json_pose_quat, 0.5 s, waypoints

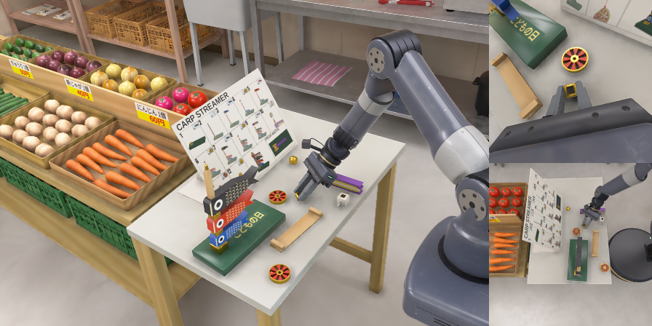R 572 -97 17, 40 53 -74, 80 -61 -1, 23. Base. Camera -28 836 948, 53 -61 -59, -80 -60 -10
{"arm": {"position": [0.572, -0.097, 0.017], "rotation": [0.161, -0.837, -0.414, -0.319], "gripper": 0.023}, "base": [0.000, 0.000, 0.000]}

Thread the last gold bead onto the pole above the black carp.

{"arm": {"position": [0.572, -0.087, 0.058], "rotation": [0.162, -0.839, -0.409, -0.318], "gripper": 0.000}}
